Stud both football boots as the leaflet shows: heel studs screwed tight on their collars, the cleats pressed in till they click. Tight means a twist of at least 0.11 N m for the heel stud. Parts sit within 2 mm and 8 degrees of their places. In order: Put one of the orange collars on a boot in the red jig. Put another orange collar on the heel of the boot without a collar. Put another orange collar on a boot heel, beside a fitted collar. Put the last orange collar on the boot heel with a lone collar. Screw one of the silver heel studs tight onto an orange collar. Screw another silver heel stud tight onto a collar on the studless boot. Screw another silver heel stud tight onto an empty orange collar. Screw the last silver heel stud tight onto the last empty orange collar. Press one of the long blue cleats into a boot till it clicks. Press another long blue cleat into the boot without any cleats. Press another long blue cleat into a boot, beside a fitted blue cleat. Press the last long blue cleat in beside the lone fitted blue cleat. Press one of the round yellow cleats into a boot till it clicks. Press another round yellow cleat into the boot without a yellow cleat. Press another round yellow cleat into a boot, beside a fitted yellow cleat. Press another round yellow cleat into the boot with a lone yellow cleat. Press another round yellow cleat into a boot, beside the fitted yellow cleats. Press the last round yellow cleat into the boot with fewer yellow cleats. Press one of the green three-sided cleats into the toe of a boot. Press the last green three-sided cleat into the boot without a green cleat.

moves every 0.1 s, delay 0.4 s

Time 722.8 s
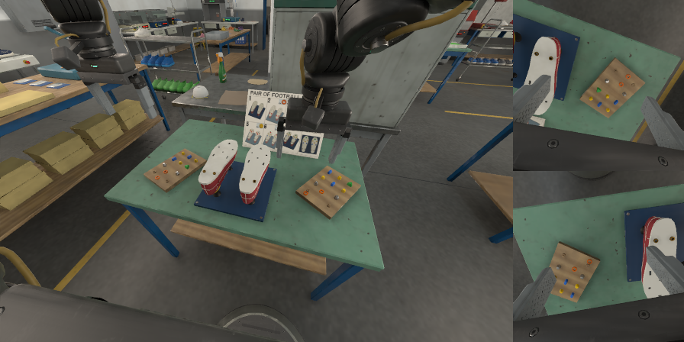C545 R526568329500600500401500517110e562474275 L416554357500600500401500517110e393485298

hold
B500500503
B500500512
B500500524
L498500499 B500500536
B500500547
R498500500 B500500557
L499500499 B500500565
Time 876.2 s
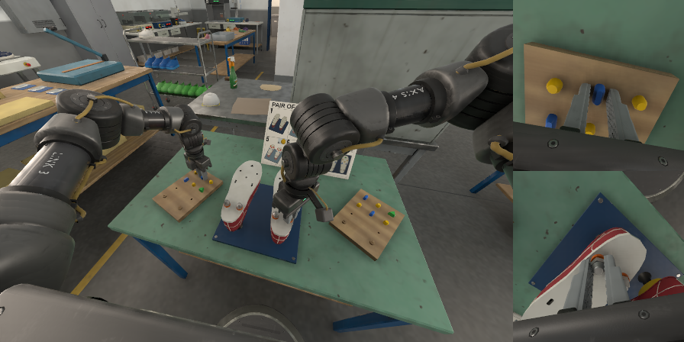C545 R520610314500600500422500437015e578520313 L436645385500600500581500441021e407548338

R501500500500464500500e499494498
R500500500500445500500
R499499500500436500500
R500500499500434500500
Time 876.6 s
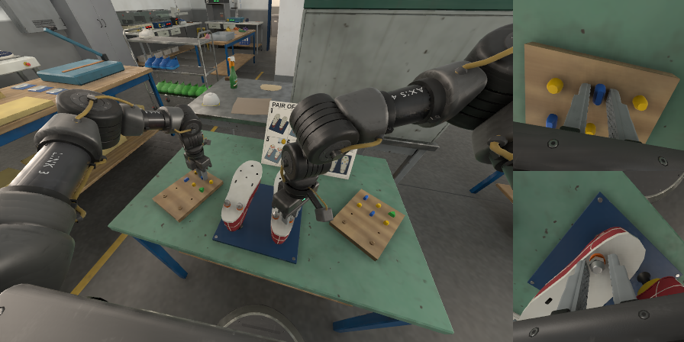C545 R520610314500600500426500433024e578520313 L436645385500600500581500441021e407548338

R500500500500435500500e498493497
R501500500500434500500
R500499500500434500500
R500499499500435500500
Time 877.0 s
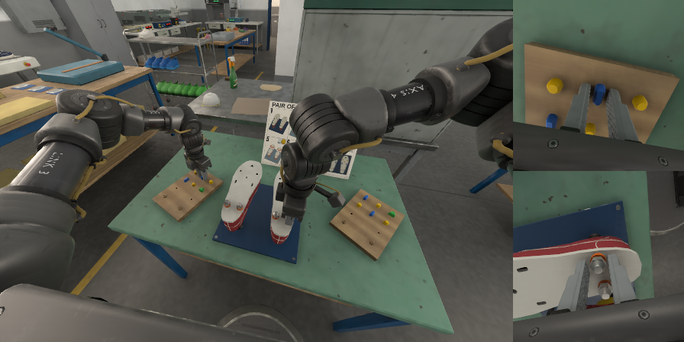C545 R520610314500600500494500400024e577518312 L436645385500600500581500441021e407548338

R500500499500435501500e498493497
R500500500500435501500
R500500500500434500500
R500500500501435500500
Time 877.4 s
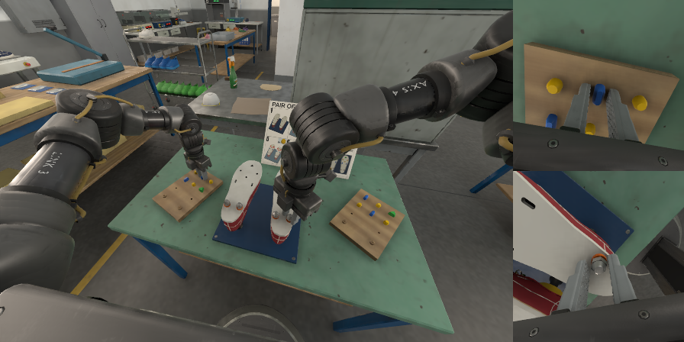C545 R520610314500600500573500432024e576516311 L436645385500600500581500441021e407548338

R500500500500435500500e498495498
R500500500500434500500
R500500500500434500500
R501500500500435500500e498493497
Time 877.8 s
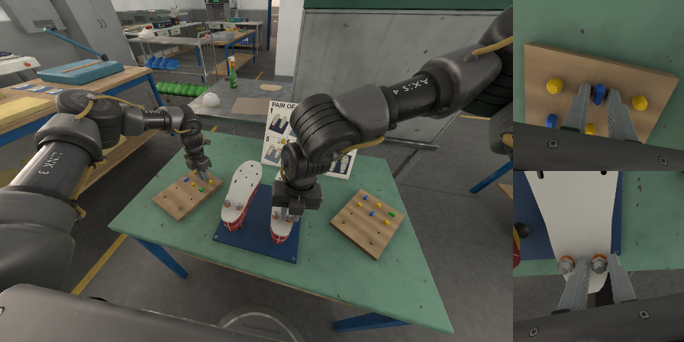C545 R520610314500600500599500512024e575514310 L436645385500600500581500441021e407548338

R501499500500434500500
R500499500500434500500
R500500499500435500500e498494497
R500500500500435500500
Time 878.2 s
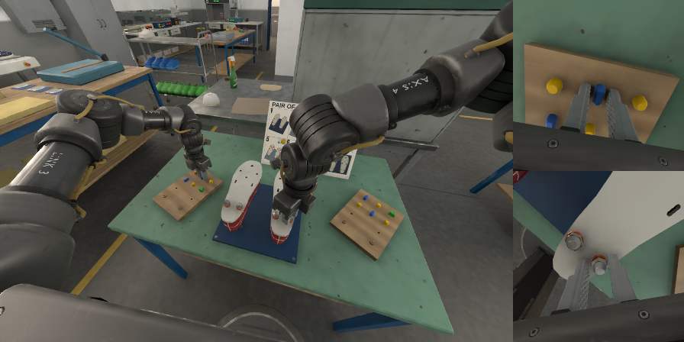C545 R520610314500600500555500584024e575512309 L436645385500600500581500441021e407548338

R500500500500434500500
R500500500500434500500e497494497
R500500500500435500500
R500500500500448500476
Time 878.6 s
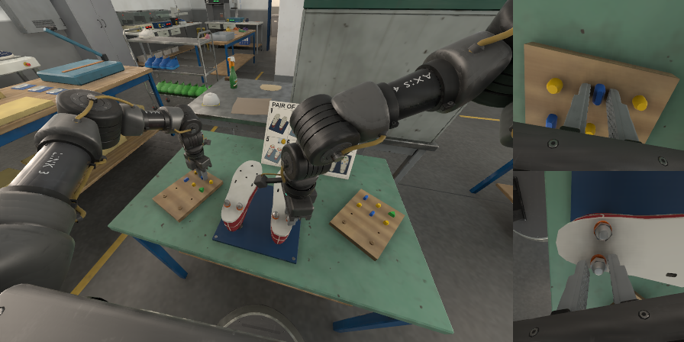C545 R520610314500600500471500596024e573509308 L436645385500600500581500441021e407548338

R500499500500471500500
R500500500500490500500
hold
R500500500500513500500
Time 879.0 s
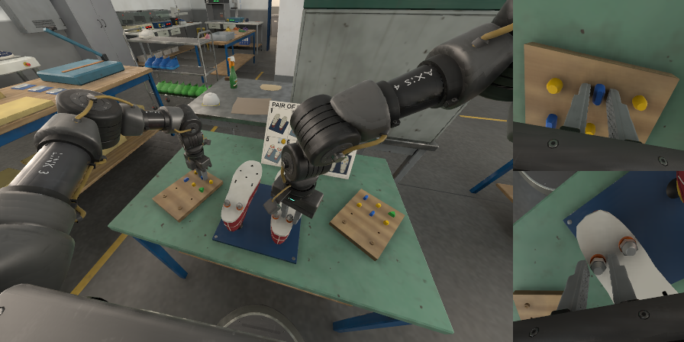C545 R520610314500600501410500544021e572507307 L436645385500600500581500441021e407548338

R500500500500537500500e501501501
R500500500500556500500
R500500500500564500500
R500500500500566501500
